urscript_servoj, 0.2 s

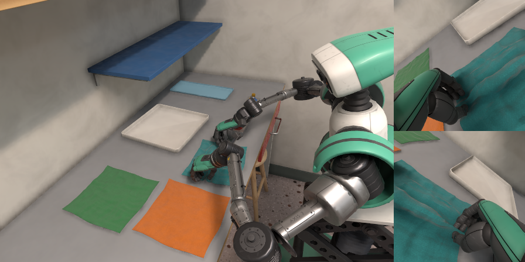R joints 71 54 -68 123 38 -72 67, 530 -115 16, 5 11 -99, 100 5 5, 5, tips 16 39 123, 20 57 125, 4 60 125, -12 55 122, -28 56 109. L joints 71 50 -68 122 36 -74 68, 530 92 16, 6 -11 -99, -100 7 -6, 17, tips 15 -31 124, 21 -63 126, 4 -63 126, -13 -63 122, -28 -65 109. Torso joints 151. Base. Camera 217 816 760, 35 -75 -56, -92 -39 -5
servoj([1.2400, 0.9367, -1.1802, 2.1394, 0.6603, -1.2547, 1.1670]) # right
rq_move(243) # right
set_thumb([0.016, 0.039, 0.123]) # right
set_index([0.020, 0.057, 0.125]) # right
set_middle([0.004, 0.060, 0.125]) # right
set_ring([-0.012, 0.055, 0.122]) # right
set_little([-0.028, 0.056, 0.109]) # right
servoj([1.2476, 0.8673, -1.1953, 2.1278, 0.6224, -1.2859, 1.1826]) # left
rq_move(210) # left
set_thumb([0.015, -0.031, 0.124]) # left
set_index([0.021, -0.063, 0.126]) # left
set_middle([0.004, -0.063, 0.126]) # left
set_ring([-0.013, -0.063, 0.122]) # left
set_little([-0.028, -0.065, 0.109]) # left
set_torso([0.151])
set_base([0.000, 0.000, 0.0000])

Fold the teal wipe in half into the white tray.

servoj([1.2466, 0.9301, -1.1768, 2.1257, 0.6947, -1.2661, 1.1528]) # right
rq_move(234) # right
set_thumb([0.015, 0.035, 0.124]) # right
set_index([0.021, 0.059, 0.126]) # right
set_middle([0.004, 0.061, 0.125]) # right
set_ring([-0.012, 0.058, 0.122]) # right
set_little([-0.028, 0.059, 0.109]) # right
servoj([1.2538, 0.8600, -1.1915, 2.1142, 0.6564, -1.2960, 1.1702]) # left
rq_move(187) # left
set_thumb([0.014, -0.024, 0.125]) # left
set_index([0.021, -0.064, 0.126]) # left
set_middle([0.004, -0.065, 0.126]) # left
set_ring([-0.013, -0.065, 0.122]) # left
set_little([-0.027, -0.067, 0.109]) # left
set_base([0.000, 0.000, -0.0001])
